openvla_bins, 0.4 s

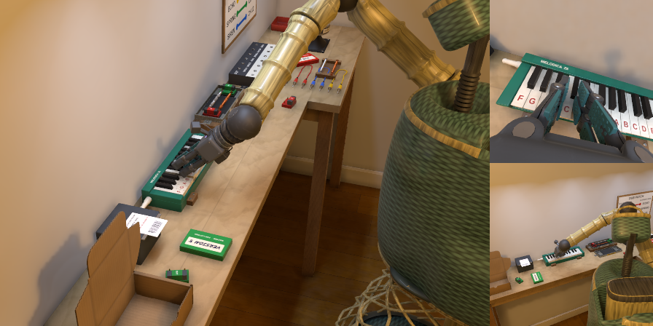R -164 5 1639, -70 46 54, 28 -51 81, 18. Camera 973, 3 -84 -54

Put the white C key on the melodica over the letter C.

128 128 127 128 128 128 76
